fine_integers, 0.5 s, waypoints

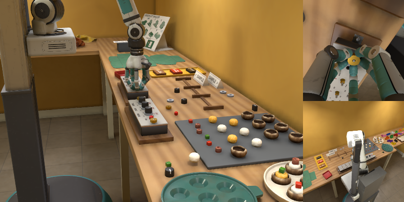R 426 -153 76, 0 0 -100, -80 60 0, 23, tips 0 -17 147, 18 -6 147, 11 17 147, -12 17 147, -19 -6 147. Base. Camera 86 -1639 528, 25 91 -32, 96 -27 -1
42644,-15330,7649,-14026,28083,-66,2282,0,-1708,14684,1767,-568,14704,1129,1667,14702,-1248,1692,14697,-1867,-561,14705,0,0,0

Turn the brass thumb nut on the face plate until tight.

42644,-15330,7449,-1313,31411,-51,434,0,-543,13920,62,109,13591,-161,-127,13545,88,-65,13622,45,-55,13593,2,2,-1
